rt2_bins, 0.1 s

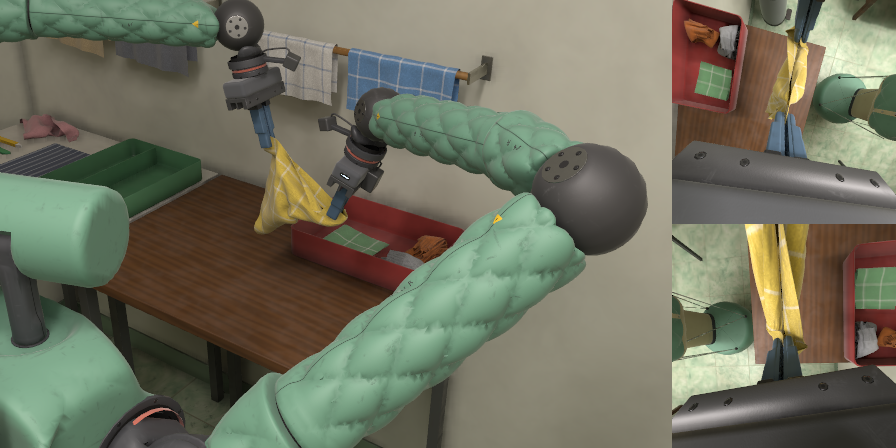R 651 -42 265, -7 37 -93, 98 18 0, 2. L 653 110 361, 1 -26 -97, -100 -2 -1, 2. Camera -357 -710 903, 73 48 -48, 56 -83 2

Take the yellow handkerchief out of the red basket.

0 128 128 128 128 128 128 249 128 128 128 128 128 128 248
